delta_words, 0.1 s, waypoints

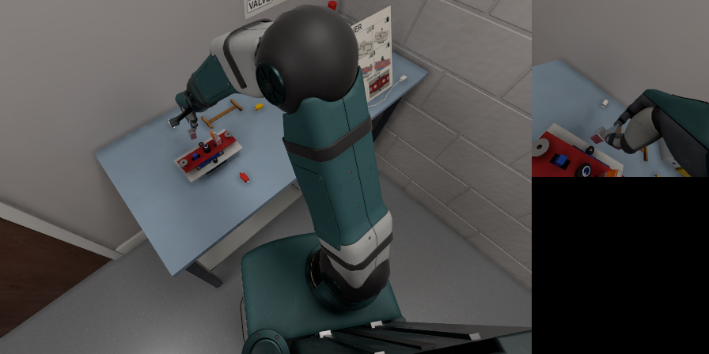R -228 584 521, -7 100 1, -57 -5 82, 7, tips 18 30 124, 16 59 126, 6 45 62. Base. Camera 751, 0 87 49, 100 0 0

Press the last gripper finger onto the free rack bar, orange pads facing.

R right 2 down 5 near 59 ccw 5 tipright 1 close 7t499516495i503484494m500500500 B500500500
